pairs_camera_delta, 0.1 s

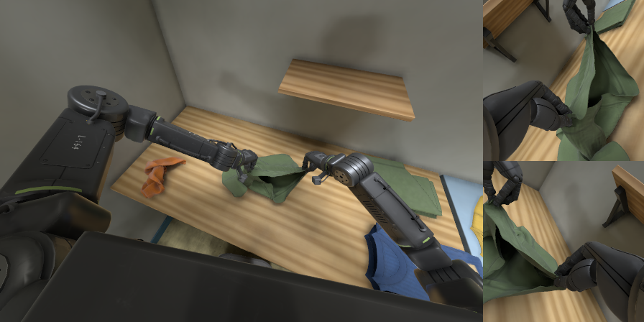R 246 29 614, -2 49 87, -25 -85 47, 0, tips 12 32 106, 19 42 105, 4 47 105, -11 39 102, -24 40 92. L 35 30 651, 6 53 85, -73 61 -33, 0, tips 10 -32 105, 18 -42 105, 3 -45 106, -10 -38 102, -23 -40 92. Base. Head 10 55. Camera 742, 0 -57 -82

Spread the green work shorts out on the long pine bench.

R: position x=+2 y=-10 z=-40 rotation rx=+1.9 ry=+1.2 rz=+2.6 thumb thumb_x=+5 thumb_y=+31 thumb_z=-15 index index_x=-4 index_y=-17 index_z=-9 middle middle_x=+0 middle_y=-9 middle_z=-4 ring ring_x=+0 ring_y=+0 ring_z=+0 little little_x=+0 little_y=+0 little_z=+0 | L: position x=-3 y=-22 z=-30 rotation rx=+1.2 ry=+5.7 rz=+6.4 thumb thumb_x=+5 thumb_y=-31 thumb_z=-15 index index_x=-2 index_y=+16 index_z=-7 middle middle_x=+2 middle_y=+9 middle_z=-4 ring ring_x=+0 ring_y=+0 ring_z=-1 little little_x=+0 little_y=-1 little_z=+0 | base forward=+0 left=+0 turn_left=+0.0 | head pan=+0.0 tilt=-0.1
